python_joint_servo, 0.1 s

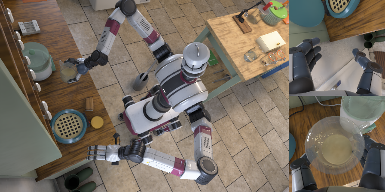R joints 143 47 36 113 62 54 -4, 644 -339 134, 67 -21 -71, -25 -97 6, 89, tips 0 -56 145, 23 47 147, 0 52 147, -23 49 147. L joints 132 43 58 99 -86 -39 29, 688 167 202, 62 -34 -71, -62 34 -71, 80, tips 0 49 145, 23 -48 146, 0 -48 147, -23 -48 147. Torso joints 198. Camera 807 234 1261, -42 -21 -88, -85 45 29
right.servo_j([2.494, 0.823, 0.623, 1.977, 1.089, 0.949, -0.068])
right.gripper.move(0.089)
right.move_thumb(0.000, -0.056, 0.145)
right.move_index(0.023, 0.047, 0.147)
right.move_middle(0.000, 0.052, 0.147)
right.move_ring(-0.023, 0.049, 0.147)
left.servo_j([2.301, 0.751, 1.013, 1.725, -1.501, -0.679, 0.502])
left.gripper.move(0.080)
left.move_thumb(0.000, 0.049, 0.145)
left.move_index(0.023, -0.048, 0.146)
left.move_middle(0.000, -0.048, 0.147)
left.move_ring(-0.023, -0.048, 0.147)
torso.move(0.198)

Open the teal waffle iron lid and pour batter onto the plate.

right.servo_j([2.538, 0.911, 0.572, 2.007, 1.069, 1.019, 0.013])
right.gripper.move(0.075)
right.move_thumb(0.000, -0.027, 0.143)
right.move_index(0.023, 0.030, 0.146)
right.move_middle(0.000, 0.037, 0.147)
right.move_ring(-0.023, 0.032, 0.146)
left.servo_j([2.302, 0.751, 1.012, 1.725, -1.502, -0.679, 0.503])
left.move_index(0.023, -0.048, 0.147)
